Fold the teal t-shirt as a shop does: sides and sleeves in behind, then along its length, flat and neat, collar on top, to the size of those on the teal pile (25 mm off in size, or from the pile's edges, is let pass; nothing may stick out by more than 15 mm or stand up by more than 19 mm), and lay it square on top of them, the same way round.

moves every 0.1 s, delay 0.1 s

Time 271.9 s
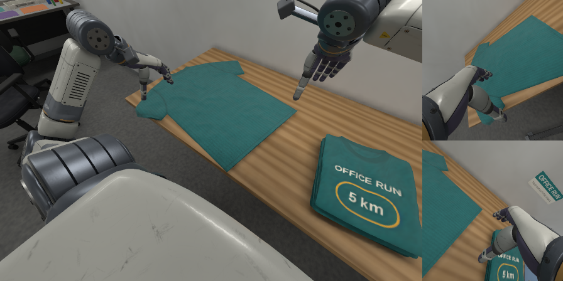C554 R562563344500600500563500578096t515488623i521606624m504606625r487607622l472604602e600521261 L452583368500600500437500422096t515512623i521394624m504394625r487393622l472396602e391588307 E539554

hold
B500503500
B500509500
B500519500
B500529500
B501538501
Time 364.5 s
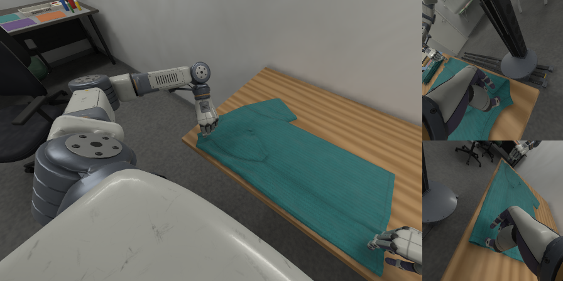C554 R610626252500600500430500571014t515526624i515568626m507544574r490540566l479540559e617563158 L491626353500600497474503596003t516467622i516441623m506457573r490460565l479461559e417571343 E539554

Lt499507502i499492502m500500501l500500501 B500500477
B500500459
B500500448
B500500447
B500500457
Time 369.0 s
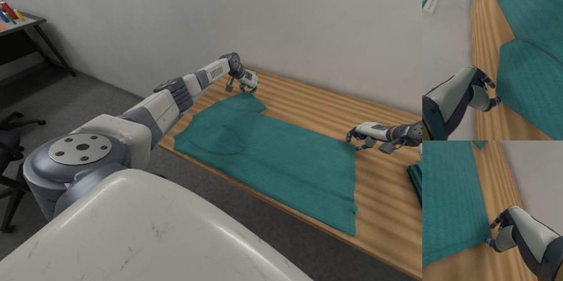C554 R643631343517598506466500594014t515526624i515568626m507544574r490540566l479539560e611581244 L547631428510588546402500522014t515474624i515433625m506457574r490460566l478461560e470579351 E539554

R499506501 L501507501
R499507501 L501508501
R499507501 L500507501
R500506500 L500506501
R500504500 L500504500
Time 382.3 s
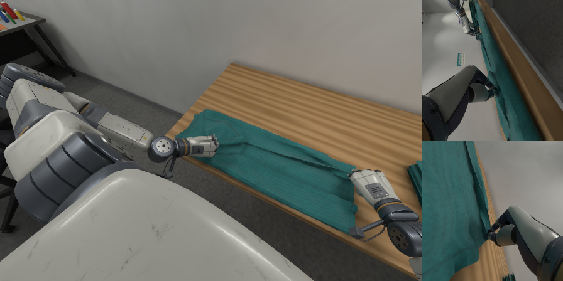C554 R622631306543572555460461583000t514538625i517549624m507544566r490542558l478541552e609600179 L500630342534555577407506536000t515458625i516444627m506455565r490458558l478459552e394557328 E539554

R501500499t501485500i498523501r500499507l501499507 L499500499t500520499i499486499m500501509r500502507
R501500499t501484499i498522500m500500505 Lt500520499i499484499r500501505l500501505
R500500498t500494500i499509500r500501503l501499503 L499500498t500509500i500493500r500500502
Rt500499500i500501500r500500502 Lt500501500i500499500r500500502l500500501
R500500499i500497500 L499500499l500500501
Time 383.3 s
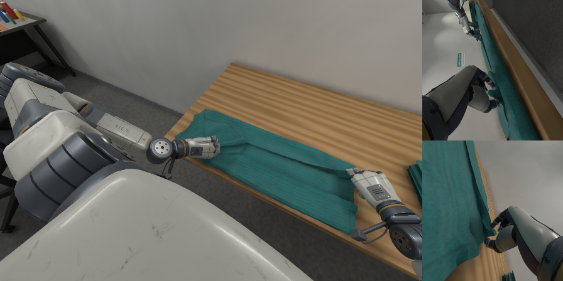C554 R623631305543572554460461583018t515524624i515570625m507544574r490540566l479539560e609599178 L499630341534555576407506536018t515476624i515430625m506456574r490460566l478461560e394557328 E539554

R501489491495500503500 L491490498495509503500
R501485490493500504500 L489487499493511505500
R501485489493500504500 L489487499493512505500
R501485490493500504500 L489487499493511504500
R501486491493500504500 L489489499493511504500
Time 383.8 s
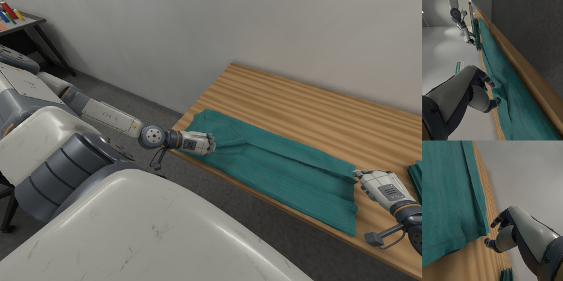C554 R623625300538580546462468587017t515524624i515570625m507544574r490540566l479539560e614591175 L494625340542565564415505552018t515476624i515430625m506456574r490460566l478461560e391540325 E539554

R501491494495500503500 L492493500495507504500
R500496497
hold
L500500500
hold
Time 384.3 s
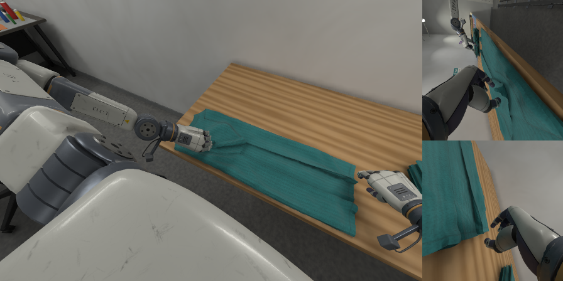C554 R623623298536583543463471588017t515524624i515570625m507544574r490540566l479539560e616588175 L492623339544569558418504557018t515476624i515430625m506456574r490460566l478461560e390536322 E539554

hold
R501500503497497500500 L506498504501497499500t500511500i500490500
R501500505494495501500 L512496509502494498500t500514500i500486500
R501499508493493501500 L516496512502492498500
R501500508492492501500 L518495514502491498500
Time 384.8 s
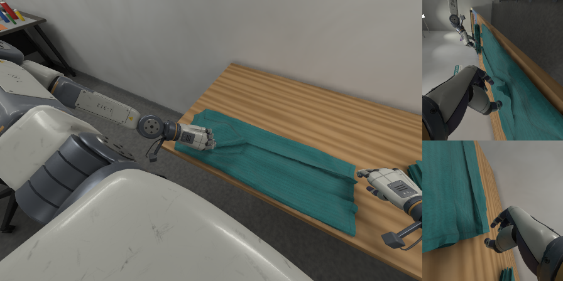C554 R623623300533586540458476588017t515524624i515570625m507544574r490540566l479539560e618586178 L496622342541567562414505551036t515488624i515418625m506456574r490460566l478461560e391538325 E539554

R500499508491491502500 L518494514502491498500
R500499508490491502500 L519494514502490498500
R500499509490491502500 L519495514503490498500
R500500509491492501500 L518496513503490498500
R501499509491492501500 L517497512500490499500
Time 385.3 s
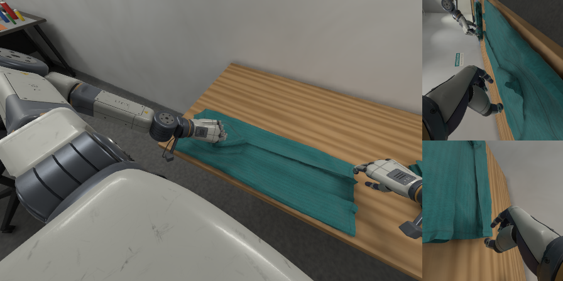C554 R623623303526592530446488583017t515524624i515570625m507544574r490540566l479539560e622585189 L505619350532563571407506536039t515490624i515416625m506456574r490460566l478461560e394551328 E539554

R501499508491491502500 L516498510494488501500
R501499509491491502500 L515499507489488502500
R500501509490491502500 L514501505487488503500
R500501508491490501500 L513502504487488504500
R499502507495488501500 L513502504487488504500
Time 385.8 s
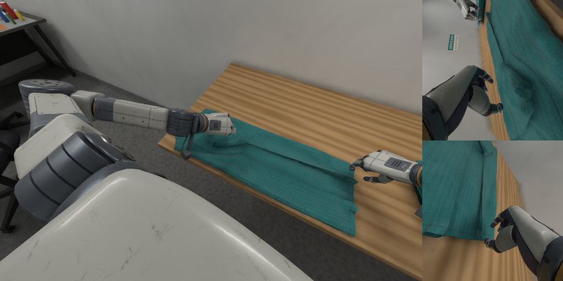C554 R623623307520596519435498576017t515524624i515570625m507544574r490540566l479539560e623584200 L511619353517573566402507518039t515490624i515416625m506456574r490460566l478461560e397566330 E539554

R499503506497486501500 L513501503486488503500
R499505505498485502500 L513501503486488503500
R500505505498485502500 L512502504487488504500
R499506505498486502500 L511504505487488504500
R499506504498488501500 L509505504489490503500
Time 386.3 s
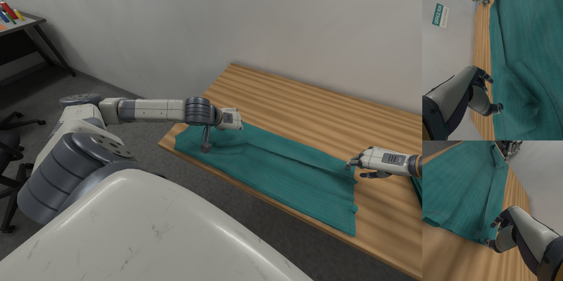C554 R622625310512598518417500555017t515524624i515570625m507544574r490540566l479539560e622584212 L517621355499588547400502494039t515490624i515416625m506456574r490460566l478461560e411582335 E539554

R499507503e500498509 L506508502494494501500
R499507502500498500500 L503510500
R499508500 L501512500
R499509500 L501513500
R499510500 L501514500
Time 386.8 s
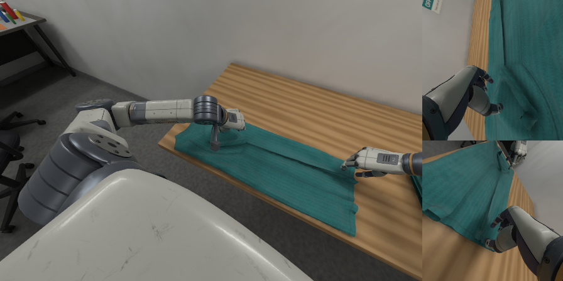C554 R622628311511598518414500551017t515524624i515570625m507544574r490540566l479539560e622584214 L519626355495591542401500488039t515490624i515416625m506456574r490460566l478461560e415586336 E539554

R500508501 L500511499
R500504500 L500506499
R500501500
L500500500
hold
R500500500
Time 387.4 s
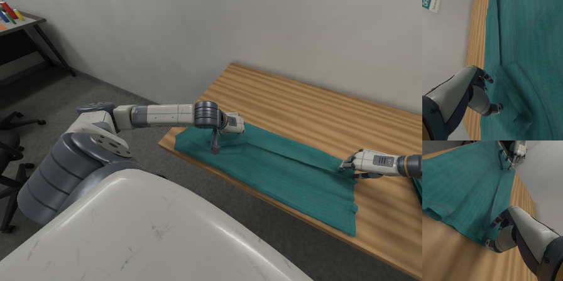C554 R622631311511598518414500551017t515524624i515570625m507544574r490540566l479539560e621585214 L519629355495591542401500488039t515490624i515416625m506456574r490460566l478461560e414587335 E539554

R498500497 L500500495
R496500493 L500500489
R495501490 L500500485
R495501489 L499499485
R494501490t500503499i500499500 L499500485
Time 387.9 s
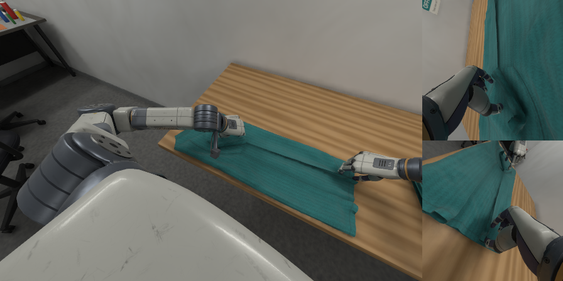C554 R620631308511598518414500551017t515524624i515570625m507544574r490540566l479539560e622586211 L518629350496591542401500489039t515490624i515416625m506456574r490460566l478461560e414588334 E539554

R495501490t501508498i501495499m500500498r500500498l500500498 L499500486
R495501491t501510498i501492499m500500497r500500497l500500497 L500501486
R496502492m500500497l501500497 L501500486
R497501493t500503500i500497500m500500497r500500497l501500497 L501501485
R497501494m500500497r500500497 L501501486
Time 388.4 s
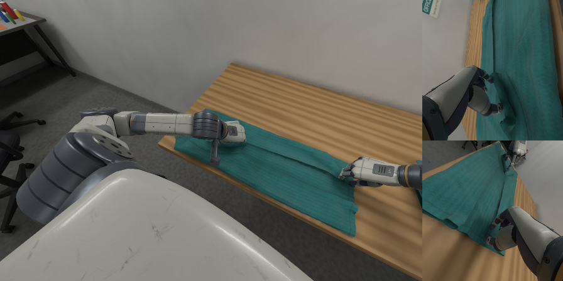C554 R618632303511598518414500551004t516534623i516562624m507544570r490540563l479539557e622586206 L519629343496591542401500488039t515490624i515416625m506456574r490460566l478461560e415591333 E539554

R496501494t499498501i499501501m500500497l500500498 L501501486
R496502493i499502501r499501498l500501499 L501501486
R496501493m499500500r499501500 L501501486
R497500493m500500502l500501501 L501501486
R498495493r500500502l500500502 L501496491497502500500
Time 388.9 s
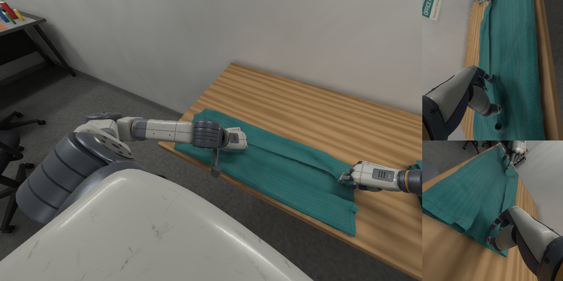C554 R616632300511598518414500551007t515532624i515564625m506544568r490541561l479540555e622586202 L519629336496591542401500488039t515490624i515416625m506456574r490460566l478461560e417594331 E539554

R499489491t500492501i500505500m500500502r500500502 L502490495494504500500
R499485490m500500502r500500502l500500502 L502485499492506500500
R499484491m500500502r500500502l500500502 L502484499491506500500
R499484491m500500502r500500502 L502484500491506499500
R500485491m500500502r500500502 L502486500492505499500
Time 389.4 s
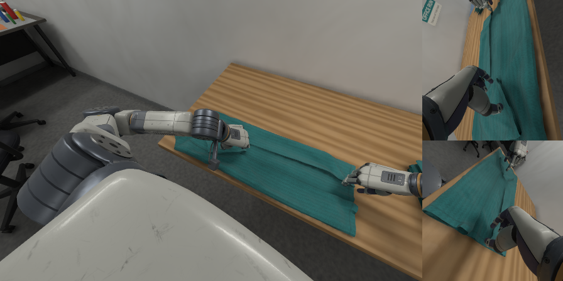C554 R615626296511598518414500551016t515525624i515569625m507544571r490541564l478540558e623584198 L520624334499595532400500496039t515490624i515416625m506456574r490460566l478461560e417590334 E539554

R500490494m500500502r500500502l500500501 L501490500495504500500
Rm500500502
R500499500 L500499500499500500500
Rl501499501
hold
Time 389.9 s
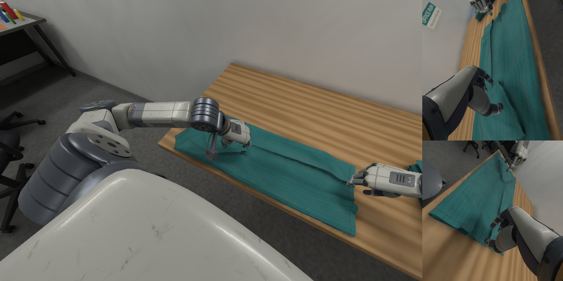C554 R615623294511598518414500551017t515524624i515569625m507544574r490541566l478540559e623582196 L520620333500597526400500501039t515490624i515416625m506456574r490460566l478461560e416587336 E539554

R499500498t500497500i500503500 L507500499500501500500t500489500i500511500
R497500495500499500500 L522500497500502500500t500491500i500508500r500500499
R495500492 L536500495499503500500t500497500i500503500r500499500
R495499491 L542499493499504500500t500497500i500504500
R495499490501500500500 L542498493499505500500
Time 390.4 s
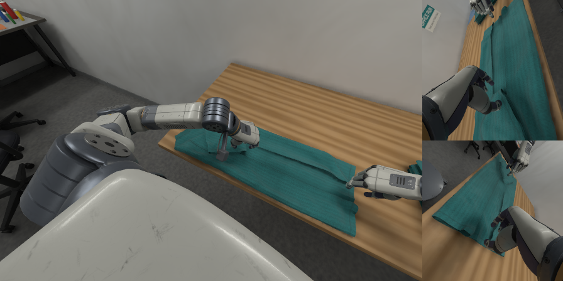C554 R614622291511598518413500550021t515522625i515572625m507544574r490541566l479539560e623582193 L532620332501597524400500504028t515483624i515424625m506456574r490459566l478461560e430595338 E539554

R494499490501499500500 L541498492499505500500
R493499490 L541498493499504500500t500492499i500508499r500500499
R494498491 L541498493499504500500t501480496i502520495m500500497r500500497l501500498
R494499491 L541499493499504500500t500500501i500499500m500500501r500501500l501500500
R495499490501499499500 L541499493499504500500t500506501m500500501
